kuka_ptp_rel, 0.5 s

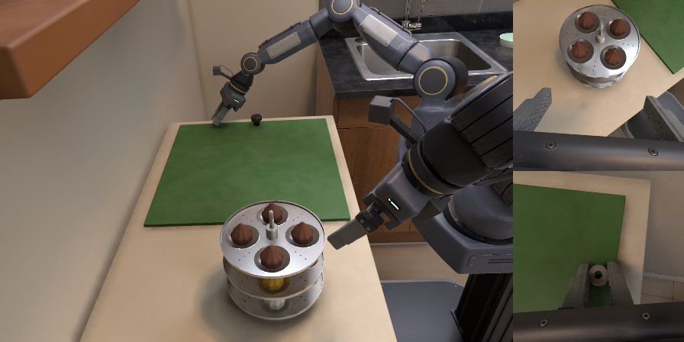R joints 39 55 28 65 -26 27 -31, 691 -405 33, 61 15 -78, 24 -97 0, 21. L joints 20 -8 -12 102 17 66 -82, 382 369 283, 44 -36 -82, -64 -77 0, 110. Torso joints 534. Base. Camera 496 783 659, 5 -81 -58, -100 -2 -6

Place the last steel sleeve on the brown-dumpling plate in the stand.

R: PTP_REL {A1 -6.42, A2 -10.61, A3 -2.53, A4 9.95, A5 0.38, A6 0.25, A7 7.49}
R: GRIP(0.4)
L: PTP_REL {A1 -0.01, A2 0.04, A3 0.03, A4 -0.03, A5 -0.02, A6 -0.01, A7 0.05}
